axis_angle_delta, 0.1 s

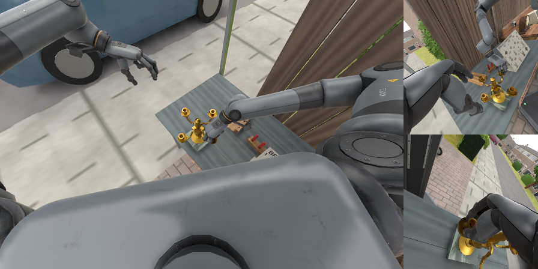R 351 -117 206, 4 2 -100, -33 94 0, 20, tips 17 29 123, 25 64 125, 6 66 124, -14 42 57. L 552 129 447, -26 -19 -95, 0 98 -20, 67, tips 17 -5 124, 27 -88 125, 6 -88 125, -13 -41 67. Base. Head -11 66. Camera 107 -11 834, 40 -8 -91, -19 -98 0

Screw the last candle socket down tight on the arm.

right position: 0.0 0.0 -0.1; rotation: 0.06 0.02 -1.00 18.4; gripper: 0.5; thumb: 0.1 0.9 -0.2; index: 0.0 -0.6 -0.1; middle: 0.0 -0.5 -0.1; ring: 0.0 0.0 0.1
left position: 0.1 0.0 0.0; gripper: 6.7; thumb: 0.0 0.0 0.0; index: 0.0 0.0 0.0; middle: 0.0 0.0 0.0; ring: 0.0 0.0 0.0
base: 0.0 0.0 0.0
